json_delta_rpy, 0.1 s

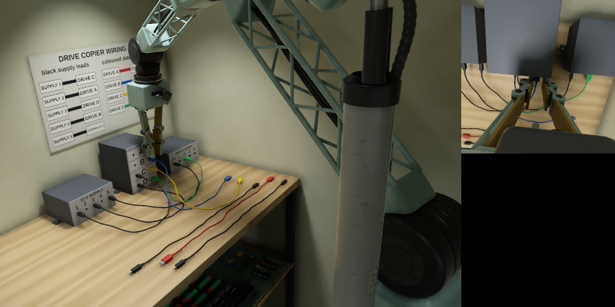R 940 144 142, 6 3 -100, 37 -93 0, 22. Base. Camera -292 537 613, 81 -46 -37, -51 -86 -5

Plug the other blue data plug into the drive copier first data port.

{"arm": {"position": {"x": -9.5, "y": -16.5, "z": 1.2}, "rotation": {"roll": 0.0, "pitch": -0.2, "yaw": -5.8}, "grip": 0.23}}
